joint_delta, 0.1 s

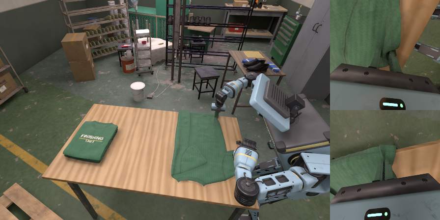R joints -31 103 50 120 89 -76 -49, 414 -398 15, 0 1 -100, -100 0 0, 3. L joints 119 26 -98 136 -98 86 21, 305 76 14, -1 1 -100, -100 0 1, 23. Torso joints 339. Base. Camera 707 783 1045, 10 -75 -65, -99 -14 1

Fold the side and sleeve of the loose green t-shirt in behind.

R497501498498498504500501 L497503498494499497494498 B500500500
